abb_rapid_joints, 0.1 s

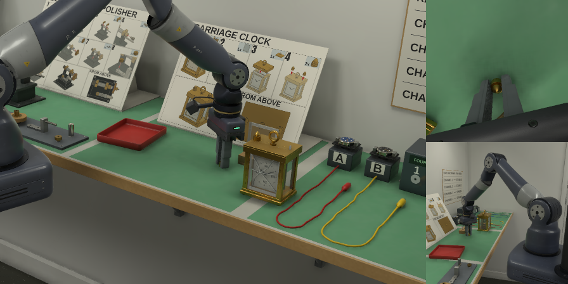R joints 19 61 67 0 53 0, 578 -176 14, -2 0 -100, 32 95 0, 15. Torso joints 587. Camera -561 -1279 697, 66 66 -37, 72 -69 6
MoveAbsJ [18.7,60.6,67.1,-0.3,53.2,0.4], vmax, fine, tool0;
g_MoveTo 15.5;
Set_torso [586.6];

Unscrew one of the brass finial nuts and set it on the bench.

MoveAbsJ [18.6,60.7,67.1,-0.3,53.1,0.4], vmax, fine, tool0;
g_MoveTo 25.5;
